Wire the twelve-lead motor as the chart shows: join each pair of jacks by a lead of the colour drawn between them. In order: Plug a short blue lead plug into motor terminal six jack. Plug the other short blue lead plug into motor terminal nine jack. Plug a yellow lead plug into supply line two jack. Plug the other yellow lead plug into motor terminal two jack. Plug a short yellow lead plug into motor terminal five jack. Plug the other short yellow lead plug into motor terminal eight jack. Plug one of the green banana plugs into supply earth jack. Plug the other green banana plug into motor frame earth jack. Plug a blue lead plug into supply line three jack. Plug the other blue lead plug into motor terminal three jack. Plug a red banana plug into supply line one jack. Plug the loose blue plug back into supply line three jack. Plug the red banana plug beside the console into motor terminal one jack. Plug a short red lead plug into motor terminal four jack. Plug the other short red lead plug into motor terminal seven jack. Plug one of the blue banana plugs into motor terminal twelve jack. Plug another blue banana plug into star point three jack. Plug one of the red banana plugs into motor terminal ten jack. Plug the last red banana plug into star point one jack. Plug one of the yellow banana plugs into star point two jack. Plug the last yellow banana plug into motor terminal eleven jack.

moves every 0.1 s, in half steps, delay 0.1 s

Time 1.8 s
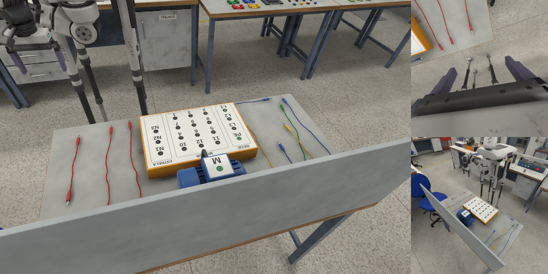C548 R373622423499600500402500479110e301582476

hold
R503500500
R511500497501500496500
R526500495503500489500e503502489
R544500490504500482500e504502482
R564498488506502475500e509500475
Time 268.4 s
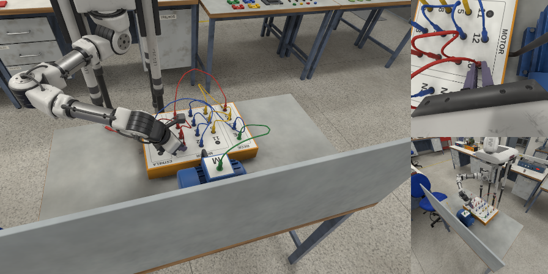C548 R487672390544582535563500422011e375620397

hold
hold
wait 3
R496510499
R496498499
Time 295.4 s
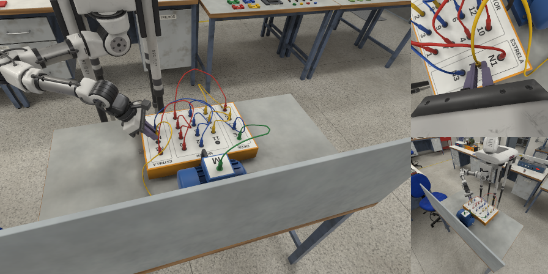C548 R463668398555583507511501401011e344618422

R497514500
R497516500
R499518501
R499516501
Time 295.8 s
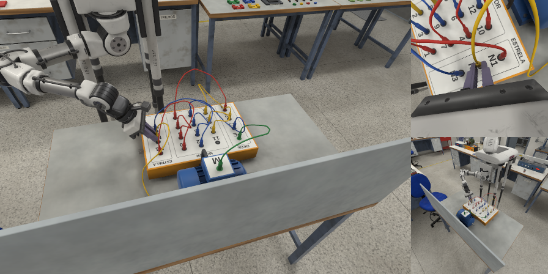C548 R463670398555583507511500401011e344620423

R499518501
R499522501
R499526501
R499530501
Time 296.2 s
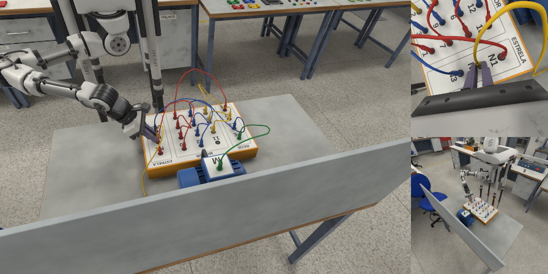C548 R463671398556582506511500401011e344621423

R499532501
R501502499500500500500
R499502499501500504500
hold
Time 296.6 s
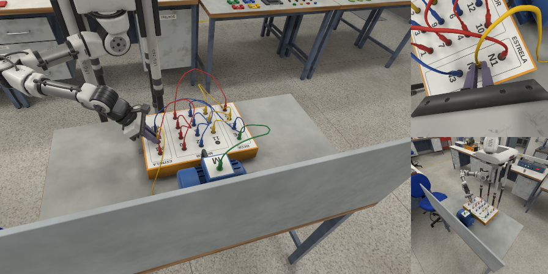C548 R463672398557582506511500401011e343623424

hold
hold
hold
R497502500501500504500
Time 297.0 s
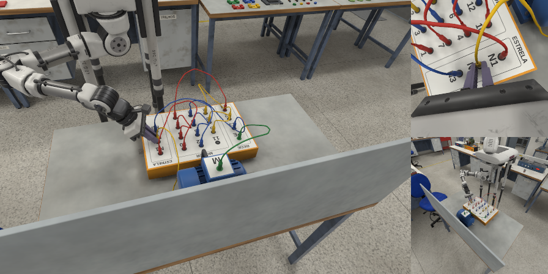C548 R463672398556583507511500401011e344622423

hold
hold
hold
hold
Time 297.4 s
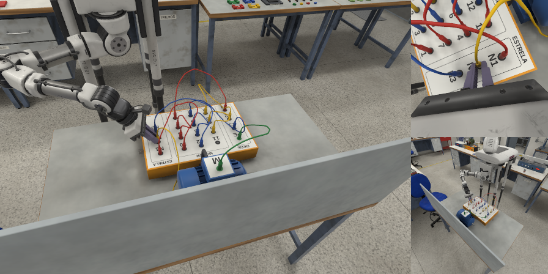C548 R463672398555583507511501401011e344622423

R499500501
R500498500500500503519
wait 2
R500498500500500500500
R500500500
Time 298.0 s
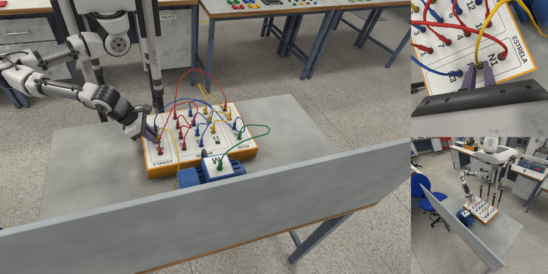C548 R463672398554584507511501401024e345621422

hold
R497496500
R490474498
R479448498e486474517
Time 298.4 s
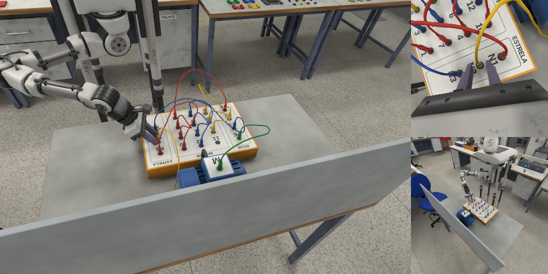C548 R463671398554584507511501401030e344621422

R466416497
R462396493500498503500e484450524
R468396473498486513500e513436490
R482412450496472527500
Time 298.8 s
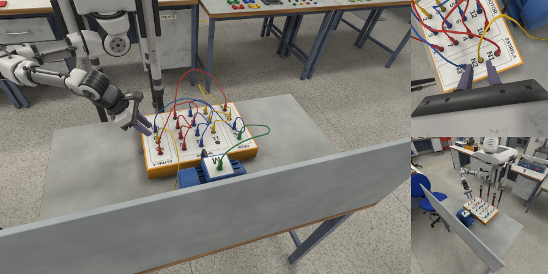C548 R457657397554584507511501401030e341615427

R501440432493462535500
R513464425490458538500
R520482427487456538500e601436423
R522492431483456537500
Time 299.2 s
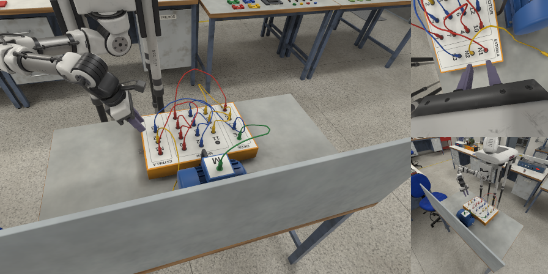C548 R456643385533594513534501406030e354601414

R522498434477456537500
R520502438476456535500
R520504438473456535500e582458470
R519504439470456532500
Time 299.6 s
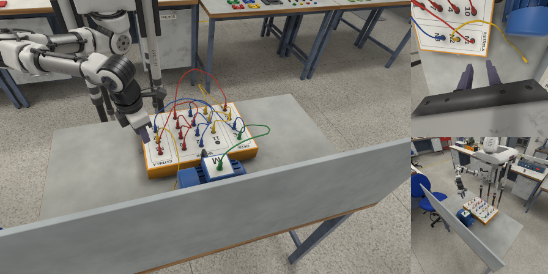C548 R460641371506600506560501420030e373591403

R519502442467456529500
R519502442466456525500
R518502441463456522500e534502486
R518502441462456521500e524510487
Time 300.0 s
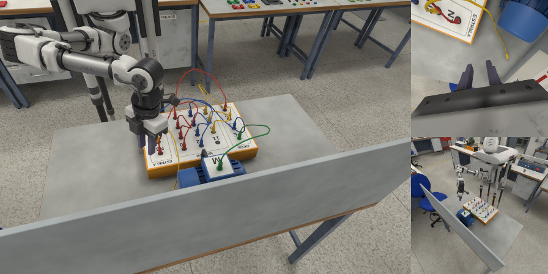C548 R464642360487598483582501442030e386585399

R519504442460456519500e511510492
R519504439459456515503e502524490
R520504438457456511500e489528494
R520508435459456507500e482524498
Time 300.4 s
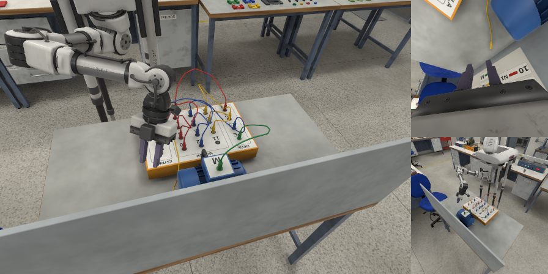C548 R468642348484587454595501470030e389588397

R519516431458456505500e477518503
R518524429458458502500e472524503
R515548432459458498500e463542502
R510570439463462497500
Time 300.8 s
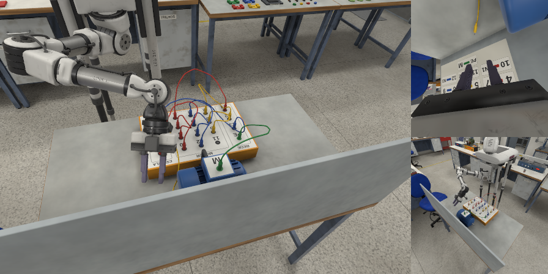C548 R472645334499570428600501499033e385593397

R500600455475472497500
R495616469486484497500
R490616479494494497500
R490602484
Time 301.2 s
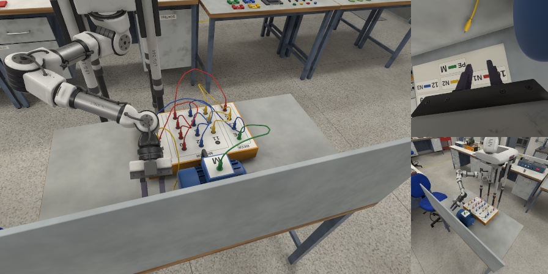C548 R473662325515556418598502520033e379606396

R493578490
R494558491
R497530494
R499512499
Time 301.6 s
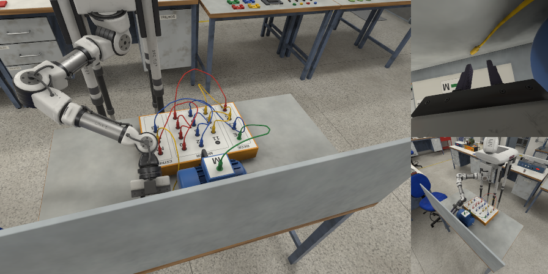C548 R472679322516555418598501520033e380618395

hold
hold
hold
R503516492499500499500
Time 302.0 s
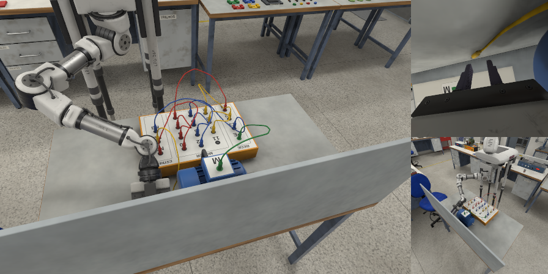C548 R472681322516555418598501520033e380619395

R504530484500500497500
R502538484
R497530486
R497518491
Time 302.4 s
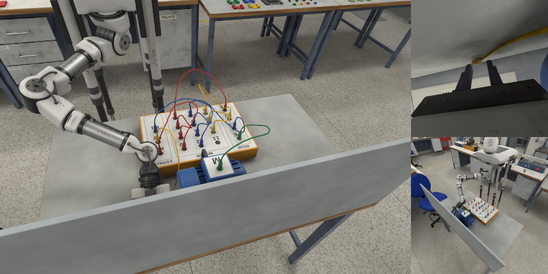C548 R472686319517555418598500520033e381622395

hold
R500502500
R500502500500500500467
hold
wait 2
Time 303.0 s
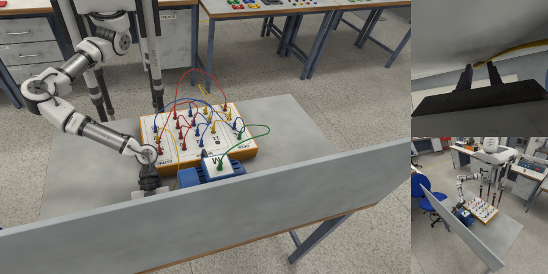C548 R472687319517554418598500520033e381624395

hold
hold
hold
hold
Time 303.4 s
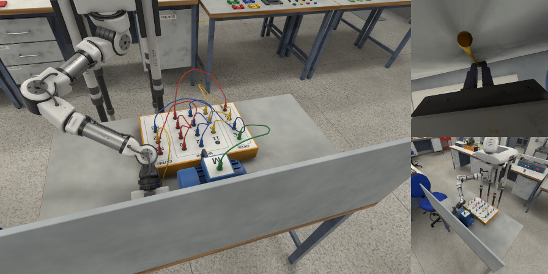C548 R472687319517554418598500520011e381624395

hold
hold
hold
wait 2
R500474506
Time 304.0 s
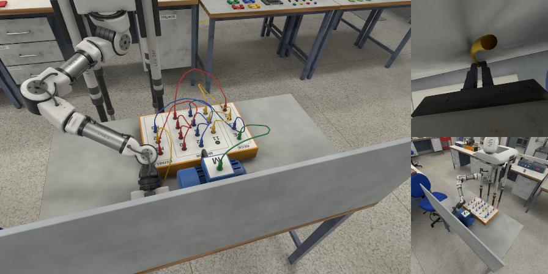C548 R472687319517554418598500520011e381624395

R497442514
R493400521506498500500
R493378527511494503500e476398515
R497366531518490504500e483372522
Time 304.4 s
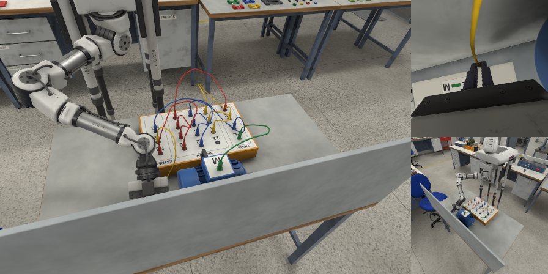C548 R471674322518556419598500521011e378617396

R504368538525488506500e493374527
R512382558534486509500e495392530
R521400578538484510500e497438520
R525426594541482513500e504464510
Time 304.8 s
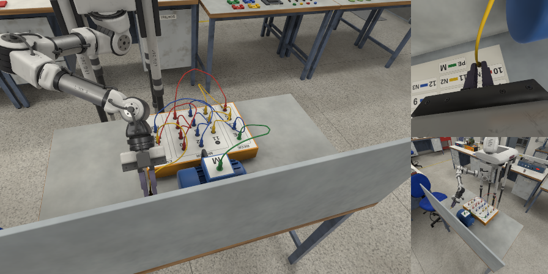C548 R472649331520571433596500529011e376593401

R529446601542482515500e513492496
R532460604544480516500e526504486
R534470604545480517500
R534476601546480522500
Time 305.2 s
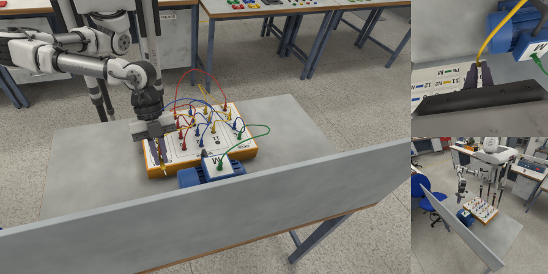C548 R477639351519589458591500541011e378589401

R540478598545478523500
R549482595542478523500e581486477
R556486591539480523500e595488477
R564490588535480524500e605492478
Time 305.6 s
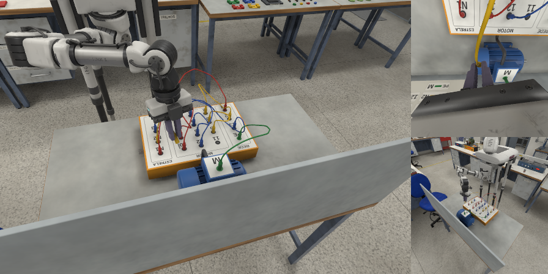C548 R485634370508599488585500553011e390587397

R573494586534480523500e613500481
R583500579531480523500e625504487
R590506574528482523500e636506496
R597520570525482523500e641508507
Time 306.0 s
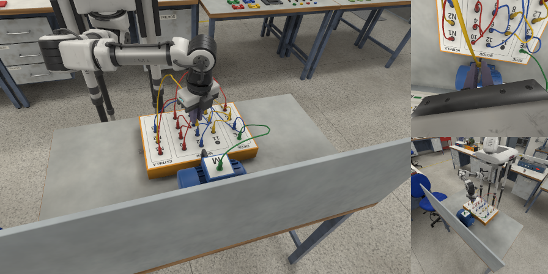C548 R500633387491599511577500564011e412586393

R596538566522484520500e637526511
R576570549521486519500e616548510
R551600529521488519500e592570505
R527610510520490520500e575574505
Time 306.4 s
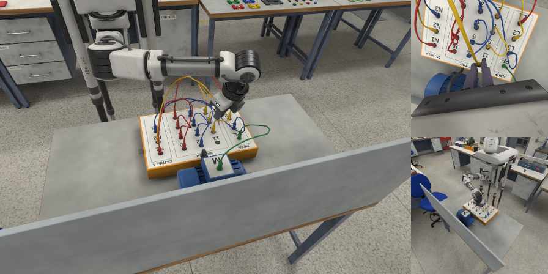C548 R517643399475594524570500572011e439591395

R514602500520492520500e564574508
R507582496518496519500e551560512
R503560494514498514500
R501532496506500509500
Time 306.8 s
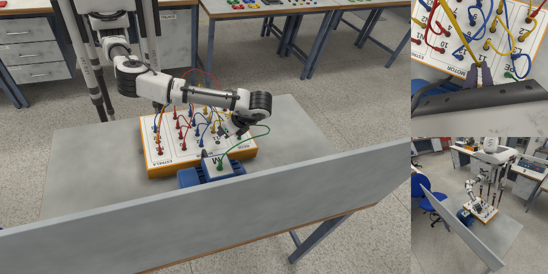C548 R520662399461585535566499575011e453606397

hold
R500500500
hold
R500500500
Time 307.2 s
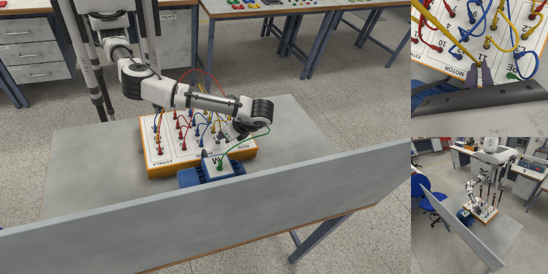C548 R520664399459584536566500575011e456609398

hold
hold
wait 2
R499500501499500501500
R496500501496500507500e506488506
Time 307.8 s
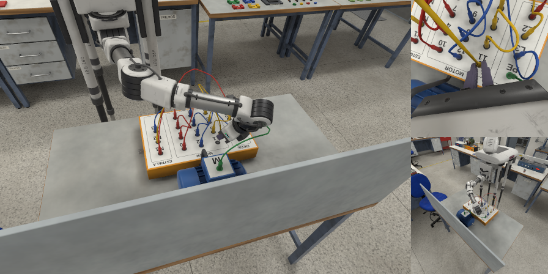C548 R520664399459584536567500575011e455609398

R493502501494500508500e508486506
R496506501
R499512499e501498501
R500512500e501496501
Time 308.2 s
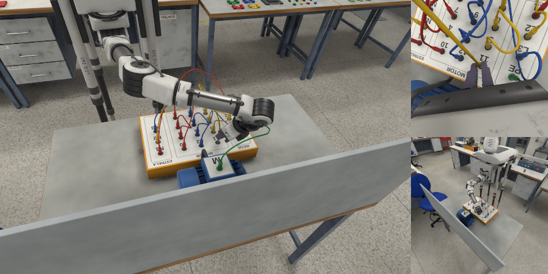C548 R519665399456583534566505575011e457607398

R500512500
R500512500
R500514500
R500516500
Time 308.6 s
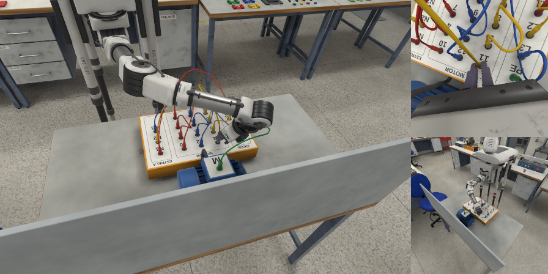C548 R519667399456583534566505575010e457607399

R500516500
R500516500
R500520500
R500522500
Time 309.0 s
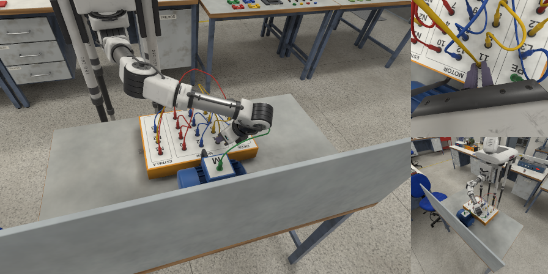C548 R519668399456583534566505575010e457608398

R500524500
R500524500
R500528500
R500530500
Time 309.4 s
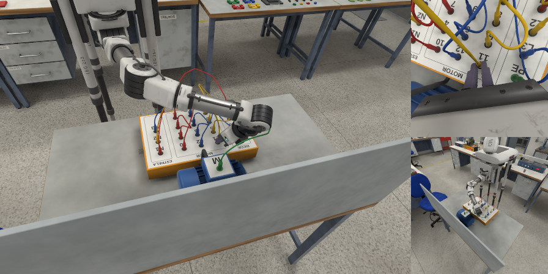C548 R519669399456583534566505575010e458609399

R501502499
hold
R501496499499500499500
hold
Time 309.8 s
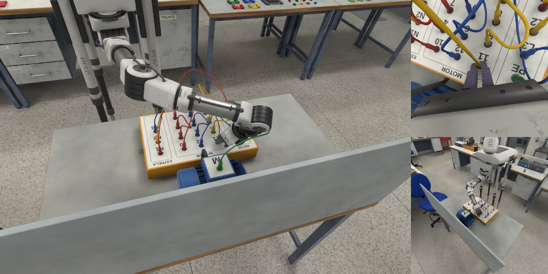C548 R519670399456583534566505575011e457610398

hold
hold
R500496500
hold
hold
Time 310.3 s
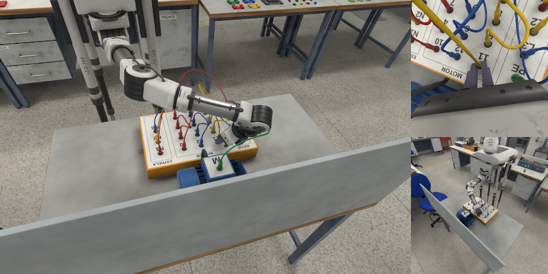C548 R519670399456583534566505575011e457610398

R500500500
hold
hold
hold
R500500500500500500519
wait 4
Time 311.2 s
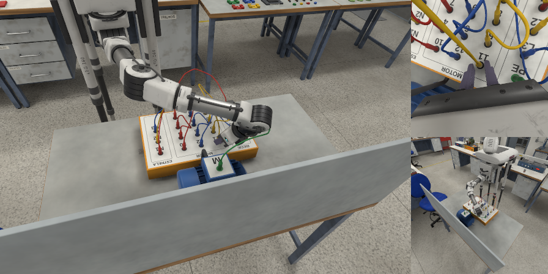C548 R519670399456583534566505575030e457610398

R499492499500502494500
R500482497499506487500
R499466496492506480500
R499456496483502477500
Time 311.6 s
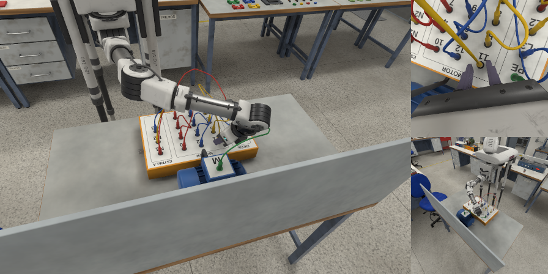C548 R519669399460585534568502574030e454609397

R497440494476500473500e434436487
R497428494472500469500e429426491
R499410496469502469500e429418499
R497396497471500470500e433422506
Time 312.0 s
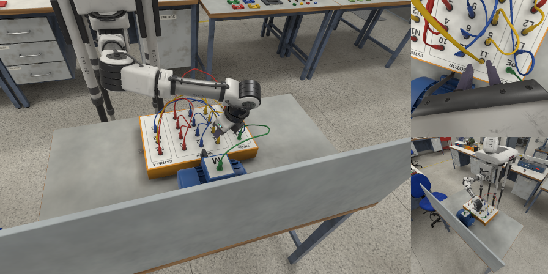C548 R519658398477595521568500573030e442597394

R496380499475500474500e442442507
R493370499479500476500e449454508
R487364496483500480500e456458510
R480364494485500484500e465466510
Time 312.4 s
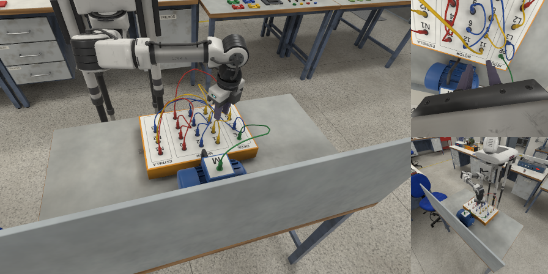C548 R518635397496600504569500573030e430585395

R475372494487500487500
R472384491492500491500
R476404493494500494500
R484428496496500496500e490468515
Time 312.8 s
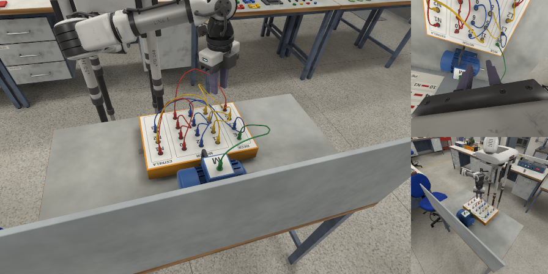C548 R514609396506600494569500573030e423577398

R493460499
R496484499
hold
hold
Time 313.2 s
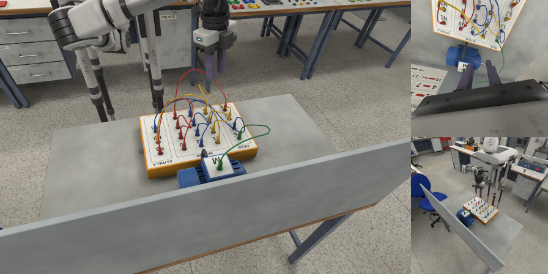C548 R511599396508599493569500573030e421573400

hold
hold
hold
hold
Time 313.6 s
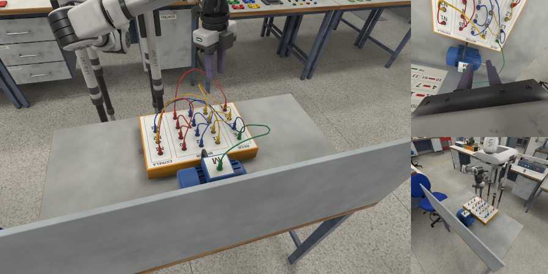C548 R511599395508599493569500573030e421573400

hold
hold
hold
hold
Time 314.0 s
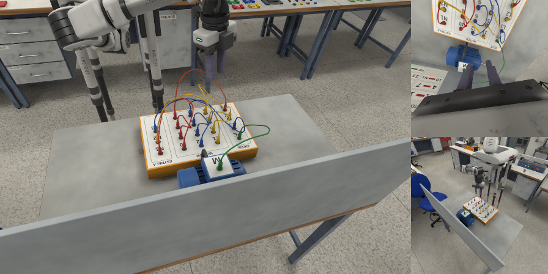C548 R511599395508599493569500573030e421573400

done
